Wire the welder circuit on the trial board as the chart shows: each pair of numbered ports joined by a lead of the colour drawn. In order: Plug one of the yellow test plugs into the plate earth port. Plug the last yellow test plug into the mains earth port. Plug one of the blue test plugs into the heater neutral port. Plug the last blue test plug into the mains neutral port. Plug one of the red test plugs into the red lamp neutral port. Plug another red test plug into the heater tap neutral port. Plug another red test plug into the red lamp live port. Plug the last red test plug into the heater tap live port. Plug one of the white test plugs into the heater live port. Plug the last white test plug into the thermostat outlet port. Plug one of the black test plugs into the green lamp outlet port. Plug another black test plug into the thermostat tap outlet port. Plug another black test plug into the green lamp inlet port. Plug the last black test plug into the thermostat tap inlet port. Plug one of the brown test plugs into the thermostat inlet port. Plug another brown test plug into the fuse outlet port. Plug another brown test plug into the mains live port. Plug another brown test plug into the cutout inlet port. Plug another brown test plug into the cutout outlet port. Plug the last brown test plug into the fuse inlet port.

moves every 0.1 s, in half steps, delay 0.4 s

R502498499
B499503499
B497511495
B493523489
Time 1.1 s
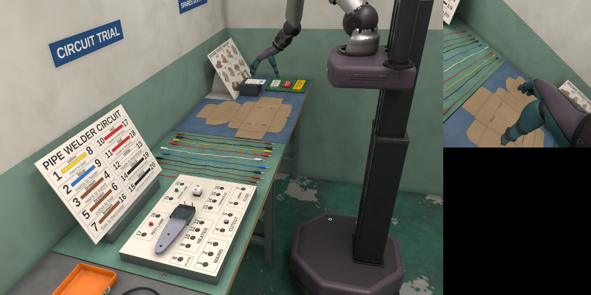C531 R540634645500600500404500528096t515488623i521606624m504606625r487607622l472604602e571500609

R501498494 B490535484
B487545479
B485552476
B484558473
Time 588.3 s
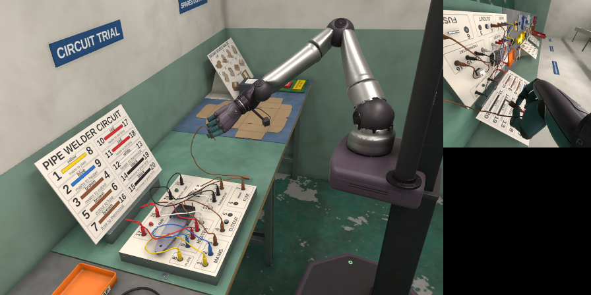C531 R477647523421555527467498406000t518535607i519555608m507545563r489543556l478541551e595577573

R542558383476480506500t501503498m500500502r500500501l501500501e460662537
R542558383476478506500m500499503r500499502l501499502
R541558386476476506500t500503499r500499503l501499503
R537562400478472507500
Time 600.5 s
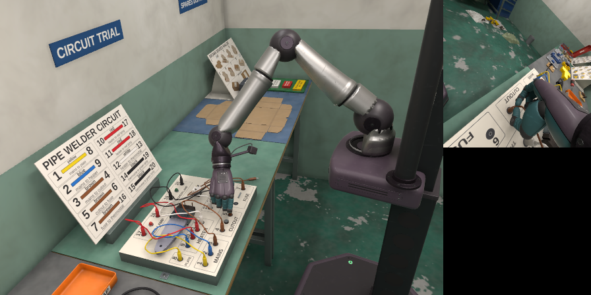C531 R492686474500600500500500400000t518536606i520552607m506544565r490541557l479541552e544571529

hold
hold
R506506501
R506502501t500508496i500494496m500499502r500499502l500499501
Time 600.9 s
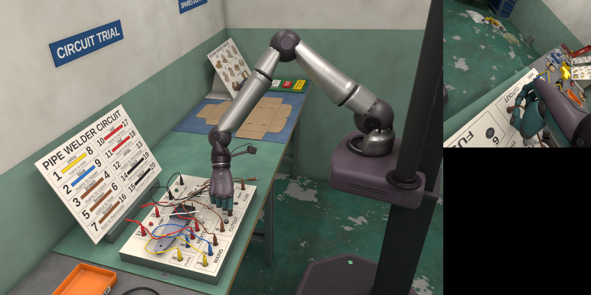C531 R492686474500600500500500400000t518536606i520553607m506545563r490543556l478542551e544572528

Rt499500499i499504499m500498507r500498506l501499503
Rt499493502i498512501m500499507r500499506l501498507
Rt499492501i498513501r500498508l501499505
R504498499t500492501m500500504r500499505
R504488501t500497500m500500505r500499503l500500502
R504474501i500501500m500500508r500500501
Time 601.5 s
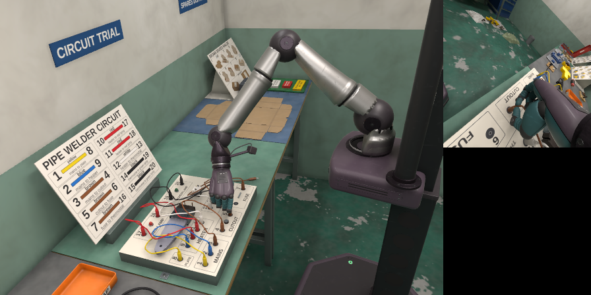C531 R492687475500600500500500400000t518536605i519555606m506543567r490541559l478541553e544572529

R502456500t500501500i500499500m500501508l500500502
R502442499i500499500
R500432498m500500501
R502430499m500500498l500499501
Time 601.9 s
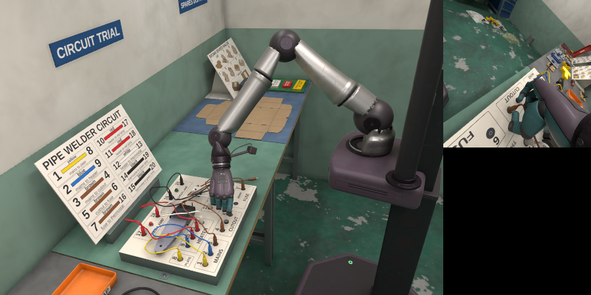C531 R492686475500600500500500400012t517527606i517566608m506543572r490540566l479540558e545571528

R502438500
R502452500m500499498
R502470500m500500498
hold
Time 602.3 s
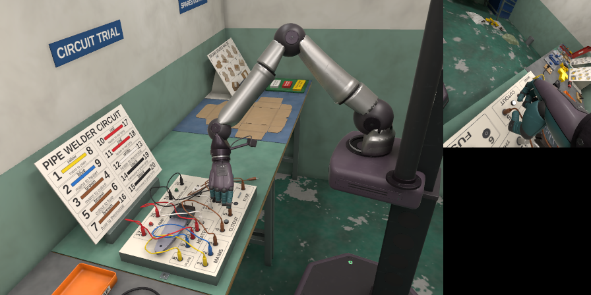C531 R492677474500600500500500400011t517528606i517566608m506544578r490540566l479540559e549565527

hold
hold
hold
R504498509500508500500t500501500i500499500
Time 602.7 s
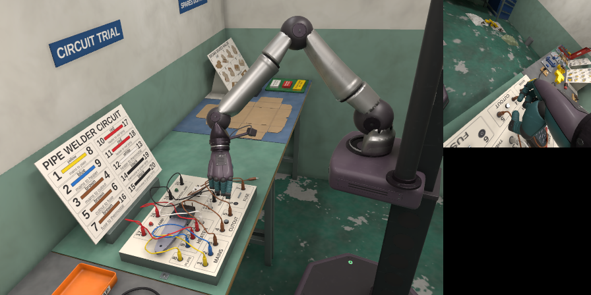C531 R492669474500600500500500400011t517529606i517566608m506543575r490540566l478539560e552562526

R507498520499518498500
R509498537497530497500
R513500548495540495500
R513500555495546495500
R515500557493548494500e536480519
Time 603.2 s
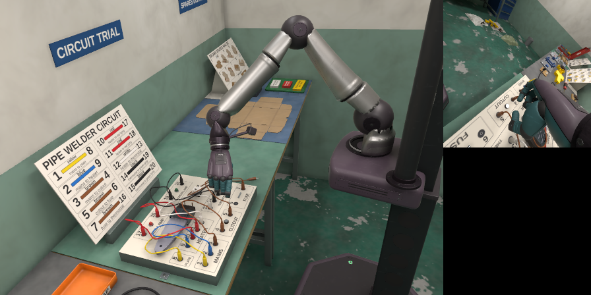C531 R492669475500600500498500400011t517529606i517565608m506544575r490540566l478539560e553561527

R515498557493548494500e537480517
R515498557493548494500e537482517
R514500559496550493500e536484519
R515500557496550493500e536486519
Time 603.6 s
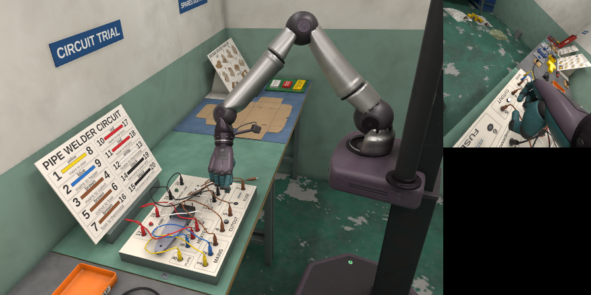C531 R494669482503600497476498403010t517529606i517565608m506544575r490540566l478539560e559558531

R515500557496550493500e537486517
R515500557493548494500e535488517
R514500559493548494500
R515500557493548494500
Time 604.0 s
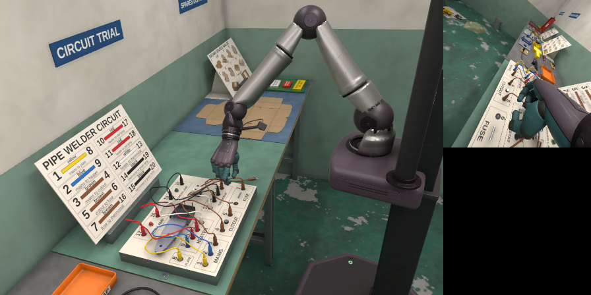C531 R496669492505600492449496414010t517529606i517565608m506544575r490540566l478539560e565555534

R515500557495550495500
R515500557495550495500
R515500557496550493500
R515500557494548492500
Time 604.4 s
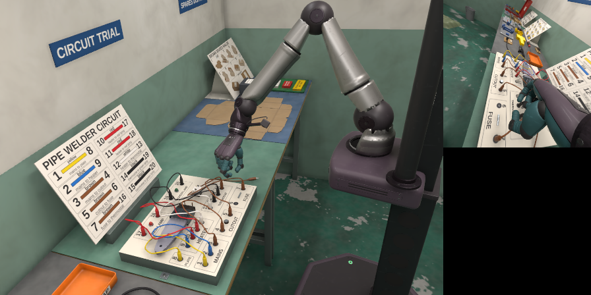C531 R498669501506599487427495432010t517529606i517565608m506544575r490540566l478539560e571553537

R514502559496548493500
R516508560495548495500
R517522564495548495500
R517540564495544495500
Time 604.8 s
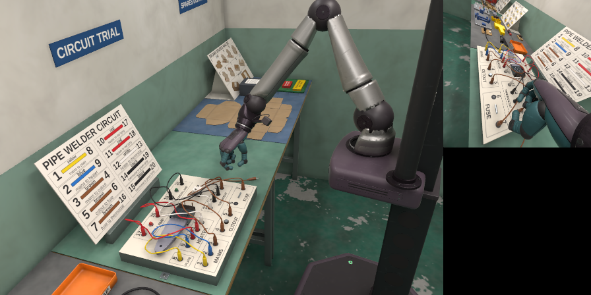C531 R500670510505598482411496455010t517529606i517565608m506544575r490540566l478539560e576552538

R515558557497532495500
R513572547
R511578538
R510578533
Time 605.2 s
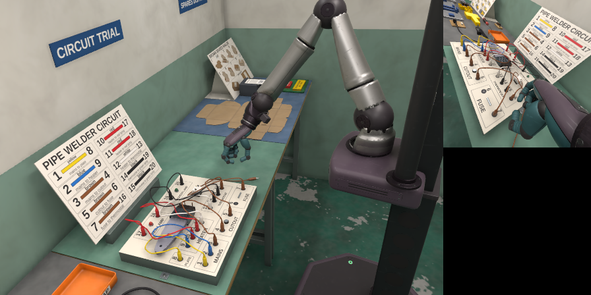C531 R502672520503597477402499482010t517529606i517565608m506544575r490540566l478539560e580553543

R508568527500500502500
R507552520
R505532512
hold
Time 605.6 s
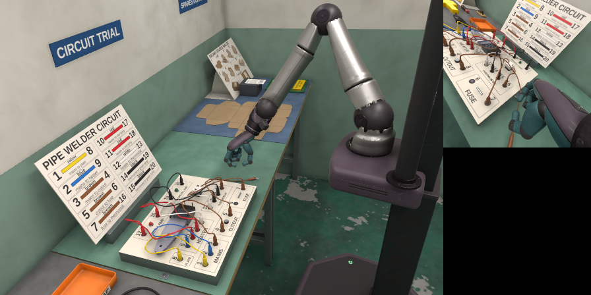C531 R504684528503597476400501492010t517529606i517565608m506544575r490540566l478539560e581565559

hold
hold
hold
R502500500500494500500
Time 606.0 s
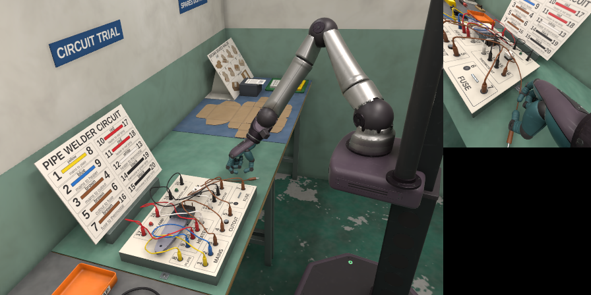C531 R505692531502597476400500492010t517529606i517565608m506544575r490540566l478539560e583574568

R502500500500484500500e461468459
R504498501500472500500
R504498501500462500500
R505498503500456500500
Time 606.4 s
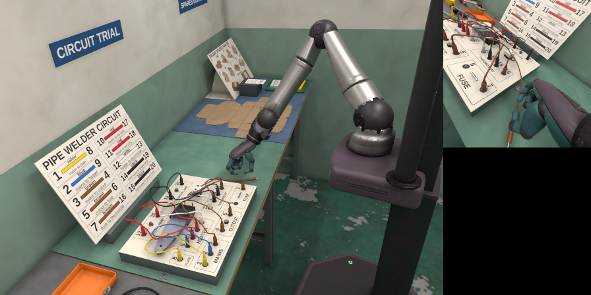C531 R505692531502597476400500492010t517529606i517565608m506544575r490540566l478539560e583574568

R508498502500452500500
R508498502500452500500
R508498502500452500500
R507498504500452500500
